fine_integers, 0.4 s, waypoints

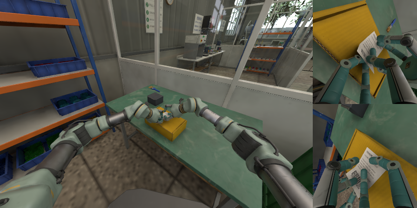R 712 57 94, 41 62 -67, -36 -56 -75, 29, tips 0 -24 146, 20 9 145, -19 8 146. L 655 92 91, 60 -39 -70, 58 -38 72, 0, tips 0 12 145, 6 0 146, -5 0 146. Base. Camera 114 17 561, 83 16 -54, 19 -98 0
71180,5713,9367,-22240,6569,-2978,2861,0,-2426,14648,1956,897,14536,-1945,828,14554,65471,9190,9102,21045,11425,4875,0,0,1160,14474,581,-36,14583,-464,5,14621,0,0,0

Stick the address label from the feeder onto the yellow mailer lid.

71158,5772,8848,-22263,6581,-2947,3648,0,-2403,14609,2203,1547,14735,-2192,1711,14763,65439,9178,9191,21032,11409,4865,0,0,1267,14428,588,-91,14588,-469,-47,14627,-6,-6,-1
